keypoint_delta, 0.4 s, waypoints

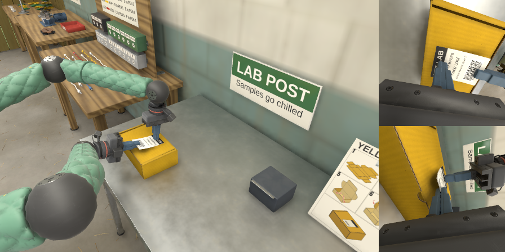R -225 689 828, 80 26 54, 22 -96 15, 0. L -150 689 879, -11 99 -8, -82 -14 -56, 0. Base. Camera 787, -1 59 81, 100 1 0

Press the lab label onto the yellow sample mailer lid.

R500500499499503499501495501 L500509499496499498503500503 B500500500
